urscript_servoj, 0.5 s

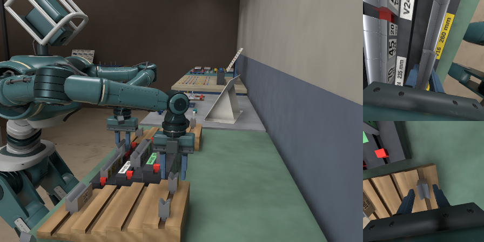R joints 104 41 -113 74 -76 80 -60, 557 -284 109, 0 0 -100, 100 0 0, 46. L joints 94 20 -102 121 -91 79 10, 313 27 69, -1 1 -100, -100 0 1, 26. Torso joints 341. Base. Camera 665 -1099 470, -11 96 -24, 99 11 3
servoj([1.8106, 0.7072, -1.9751, 1.2976, -1.3282, 1.3922, -1.0401]) # right
rq_move(149) # right
servoj([1.6470, 0.3577, -1.7772, 2.1084, -1.5914, 1.3860, 0.1696]) # left
rq_move(195) # left
set_torso([0.341])
set_base([0.000, 0.000, 0.0000])

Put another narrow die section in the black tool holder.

servoj([1.7807, 0.7071, -1.9826, 1.2990, -1.3415, 1.3565, -1.0373]) # right
servoj([1.6311, 0.3492, -1.8140, 2.1011, -1.6258, 1.3561, 0.1756]) # left
rq_move(218) # left
set_torso([0.339])
